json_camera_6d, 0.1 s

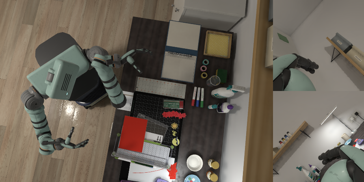R -304 234 954, 65 -76 -4, 75 65 -10, 81, tips 13 -10 103, 18 89 104, 3 90 105. L 40 -131 809, 88 47 -8, -47 86 -19, 81, tips 13 10 103, 18 -89 104, 3 -89 105. Camera 1238, 0 -14 -99
{"right": {"position": [-0.304, 0.234, 0.954], "rotation": [-0.102, -0.035, -0.994, 0.755, 0.648, -0.101], "gripper": 0.081, "thumb": [0.013, -0.010, 0.103], "index": [0.018, 0.089, 0.104], "middle": [0.003, 0.090, 0.105]}, "left": {"position": [0.040, -0.131, 0.809], "rotation": [0.023, -0.206, -0.978, -0.474, 0.859, -0.192], "gripper": 0.081, "thumb": [0.013, 0.010, 0.103], "index": [0.018, -0.089, 0.104], "middle": [0.003, -0.089, 0.105]}}

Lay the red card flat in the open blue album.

{"right": {"position": [-0.304, 0.234, 0.954], "rotation": [-0.102, -0.035, -0.994, 0.755, 0.648, -0.101], "gripper": 0.081, "thumb": [0.013, -0.010, 0.103], "index": [0.018, 0.089, 0.104], "middle": [0.003, 0.090, 0.105]}, "left": {"position": [0.040, -0.131, 0.809], "rotation": [0.023, -0.206, -0.978, -0.474, 0.859, -0.192], "gripper": 0.081, "thumb": [0.013, 0.010, 0.103], "index": [0.018, -0.089, 0.104], "middle": [0.003, -0.089, 0.105]}}
